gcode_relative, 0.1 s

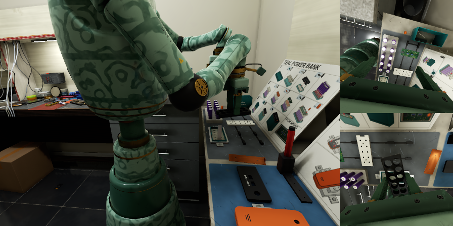R 388 -19 119, 3 4 -100, 11 -99 -4, 46. L 409 244 180, 1 0 -100, 99 -13 1, 110. Base. Camera 173 -648 338, -3 94 -33, 100 1 -6

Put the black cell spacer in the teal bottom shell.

T1 G91 G1 X-3.5 Y2.7 Z-0.4 A-0.1 B0.1 C6.9 S37.0
